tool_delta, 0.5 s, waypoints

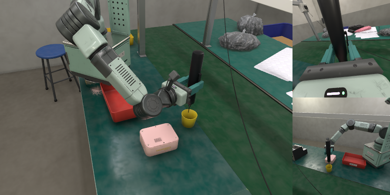R 176 417 642, 77 0 64, 64 1 -77, 43. Camera 628, 0 60 80, 100 0 0

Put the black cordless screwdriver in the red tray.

R523501500500500500497
